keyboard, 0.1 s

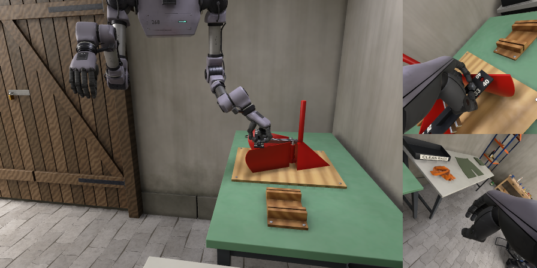R -367 121 906, 0 100 0, 15 0 -99, 27, tips 15 26 125, 22 68 126, 5 68 125, -13 68 121, -33 69 109. L 246 387 1125, -1 100 0, -89 -1 46, 12, tips 16 -27 108, 22 -65 110, 5 -43 74, -11 -40 66, -27 -37 59. Base. Camera 516, -1 29 96, 100 3 0

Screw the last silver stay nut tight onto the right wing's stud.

L> a1 w1 q12 x1
